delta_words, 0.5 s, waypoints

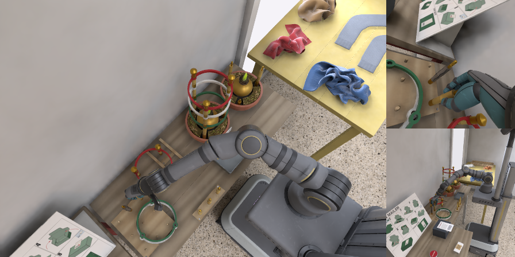R -228 1021 149, 1 100 0, -100 1 -6, 8, tips 13 29 104, 20 49 106, 5 50 105. Base. Camera 1106, -1 92 39, 100 2 0

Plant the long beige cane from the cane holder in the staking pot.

R right 20 up 81 away 9 close 8t501507498i499496499m500498499 B501500500
